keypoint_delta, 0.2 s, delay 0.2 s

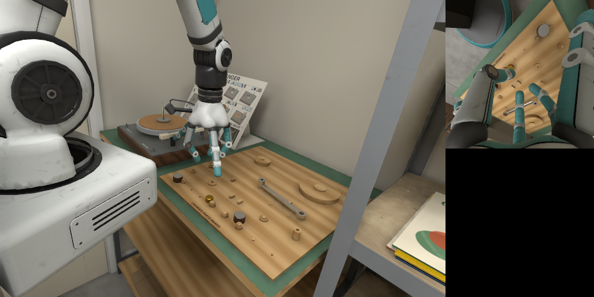R -19 302 620, 0 100 1, 84 0 55, 36, tips 0 -26 147, 111 -36 131, 15 21 147, -15 21 147, -113 -36 129. Base. Camera 436, 3 41 91, 100 -8 0

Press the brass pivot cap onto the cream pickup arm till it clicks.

R516573470507500496492500501t500500500i502499498m499499500r500500500l501500500
